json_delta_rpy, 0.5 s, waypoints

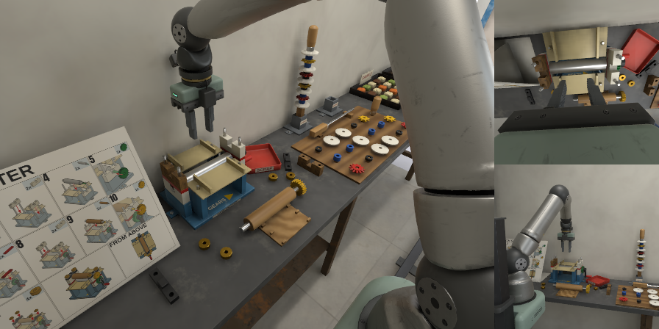R 599 -47 215, 0 0 -100, 0 -100 0, 37. Base. Camera 111 284 569, 55 -56 -62, -70 -72 2

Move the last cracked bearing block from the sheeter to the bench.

{"arm": {"position": {"x": 0.5, "y": 91.5, "z": -39.4}, "rotation": {"roll": 0.1, "pitch": 0.1, "yaw": 0.1}}, "base": {"forward": 0.0, "left": 0.1, "turn_left": 0.0}}
